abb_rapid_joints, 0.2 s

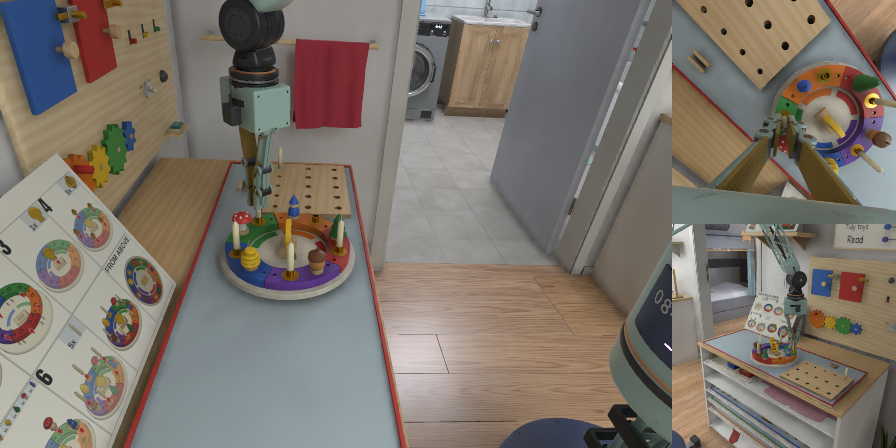R joints 28 54 95 0 30 -67, 767 -393 109, 1 -1 -100, -64 77 -1, 10. Torso joints 160. Base. Camera 669 435 557, -7 -85 -52, -100 5 6
MoveAbsJ [28.0,54.4,95.0,-0.3,30.1,-67.4], vmax, fine, tool0;
g_MoveTo 10.3;
Set_torso [159.8];
Set_base [0.0,0.0,0.0];

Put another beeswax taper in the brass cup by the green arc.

g_MoveTo 22.6;
Set_base [0.1,0.1,0.0];
